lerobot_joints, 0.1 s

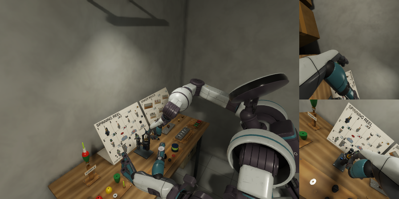R joints 136 14 -90 111 74 -94 95, 618 161 146, -17 -5 -98, 99 1 -17, 0, tips 45 96 117, 35 134 151, 7 50 80. L joints 29 43 74 134 89 -75 100, 450 530 409, 68 -72 12, -72 -65 24, 119, tips 21 14 152, 30 -130 154, 6 -130 154. Torso joints 295. Base. Camera 169 866 817, 54 -73 -41, -81 -58 -3
{"right_j1.pos": 136.1, "right_j2.pos": 14.1, "right_j3.pos": -90.0, "right_j4.pos": 111.1, "right_j5.pos": 73.7, "right_j6.pos": -93.7, "right_j7.pos": 94.5, "right_grip.pos": 0, "right_thumb_x.pos": 44.6, "right_thumb_y.pos": 95.6, "right_thumb_z.pos": 117.3, "right_index_x.pos": 35.4, "right_index_y.pos": 133.6, "right_index_z.pos": 150.6, "right_middle_x.pos": 7.4, "right_middle_y.pos": 50.0, "right_middle_z.pos": 80.3, "left_j1.pos": 29.1, "left_j2.pos": 42.5, "left_j3.pos": 73.5, "left_j4.pos": 134.5, "left_j5.pos": 89.3, "left_j6.pos": -75.1, "left_j7.pos": 100.1, "left_grip.pos": 100, "left_thumb_x.pos": 21.5, "left_thumb_y.pos": 13.6, "left_thumb_z.pos": 151.9, "left_index_x.pos": 29.9, "left_index_y.pos": -129.7, "left_index_z.pos": 153.6, "left_middle_x.pos": 5.8, "left_middle_y.pos": -130.2, "left_middle_z.pos": 154.5, "t1.pos": 294.8, "forward.pos": 0.0, "left.pos": 0.0, "turn_left.pos": 0.0}

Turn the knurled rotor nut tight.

{"right_j1.pos": 135.9, "right_j2.pos": 12.8, "right_j3.pos": -89.8, "right_j4.pos": 110.2, "right_j5.pos": 73.8, "right_j6.pos": -93.5, "right_j7.pos": 94.1, "right_grip.pos": 0, "right_thumb_x.pos": 44.3, "right_thumb_y.pos": 95.9, "right_thumb_z.pos": 117.8, "right_index_x.pos": 40.9, "right_index_y.pos": 131.8, "right_index_z.pos": 151.0, "right_middle_x.pos": 7.4, "right_middle_y.pos": 50.0, "right_middle_z.pos": 80.2, "left_j1.pos": 29.1, "left_j2.pos": 42.5, "left_j3.pos": 73.5, "left_j4.pos": 134.4, "left_j5.pos": 89.3, "left_j6.pos": -75.1, "left_j7.pos": 100.0, "left_grip.pos": 100, "left_thumb_x.pos": 21.3, "left_thumb_y.pos": 13.5, "left_thumb_z.pos": 151.9, "left_index_x.pos": 29.9, "left_index_y.pos": -129.5, "left_index_z.pos": 153.6, "left_middle_x.pos": 5.8, "left_middle_y.pos": -130.1, "left_middle_z.pos": 154.5, "t1.pos": 294.8, "forward.pos": -0.1, "left.pos": 0.0, "turn_left.pos": 0.0}
